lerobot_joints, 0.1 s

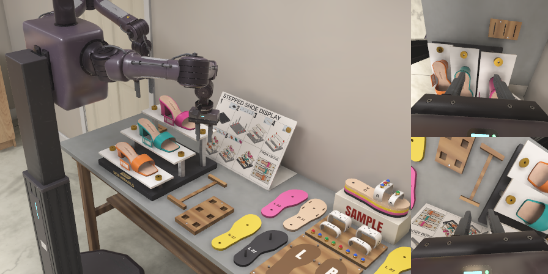R joints 103 69 -120 113 -71 -3 101, 406 -327 219, 0 0 -100, -51 86 0, 36. L joints 111 23 -114 112 -68 11 87, 415 63 287, 0 -1 -100, 100 1 0, 60. Torso joints 878. Base. Camera -713 -1515 1106, 61 64 -48, 73 -69 1
{"right_j1.pos": 102.7, "right_j2.pos": 69.0, "right_j3.pos": -120.1, "right_j4.pos": 112.8, "right_j5.pos": -71.3, "right_j6.pos": -2.9, "right_j7.pos": 101.3, "right_grip.pos": 32, "left_j1.pos": 110.5, "left_j2.pos": 23.4, "left_j3.pos": -114.4, "left_j4.pos": 111.7, "left_j5.pos": -67.8, "left_j6.pos": 11.3, "left_j7.pos": 87.1, "left_grip.pos": 54, "t1.pos": 877.6, "forward.pos": 0.0, "left.pos": 0.0, "turn_left.pos": 0.0}

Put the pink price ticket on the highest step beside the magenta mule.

{"right_j1.pos": 102.7, "right_j2.pos": 69.0, "right_j3.pos": -120.1, "right_j4.pos": 112.8, "right_j5.pos": -71.3, "right_j6.pos": -2.9, "right_j7.pos": 101.3, "right_grip.pos": 32, "left_j1.pos": 109.1, "left_j2.pos": 30.7, "left_j3.pos": -118.3, "left_j4.pos": 114.8, "left_j5.pos": -66.5, "left_j6.pos": 7.2, "left_j7.pos": 82.0, "left_grip.pos": 54, "t1.pos": 877.5, "forward.pos": 0.0, "left.pos": -0.1, "turn_left.pos": 0.0}
